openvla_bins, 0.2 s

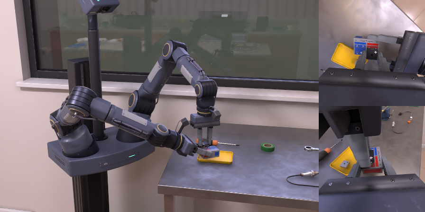R 187 181 1570, 87 31 39, 30 29 -91, 49. L 182 146 1570, 1 95 30, -95 10 -28, 28. Camera 744, -1 -95 -30

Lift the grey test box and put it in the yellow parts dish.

128 128 128 128 128 128 92 128 131 129 128 128 128 0
